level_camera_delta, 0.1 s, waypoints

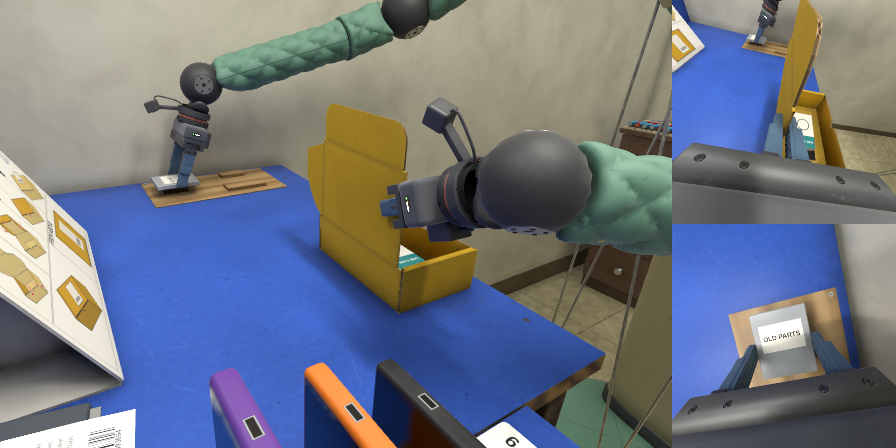R -345 307 946, -29 94 -18, -52 0 85, 74. L 80 201 521, -43 43 80, 88 0 48, 6. Base. Camera 1145, 1 40 92, 100 -3 0

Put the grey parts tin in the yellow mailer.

R550440480500500500496 L500500500501500500494 B500500500
